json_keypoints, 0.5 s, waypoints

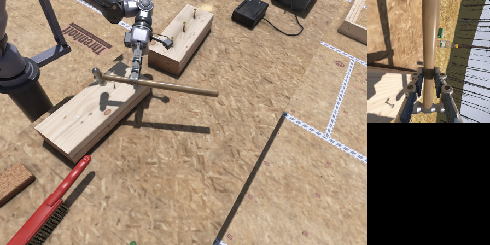R 422 216 168, 56 -74 -36, 26 -26 93, 21. Camera 808 -91 707, -28 46 -85, 75 65 11
{"arm": {"points": [354.1, 304.7, 210.8, 416.6, 220.8, 148.5, 427.2, 210.4, 186.7]}}

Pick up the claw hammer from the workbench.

{"arm": {"points": [390.0, 238.4, 219.1, 425.5, 170.1, 126.5, 433.4, 158.2, 140.4]}}
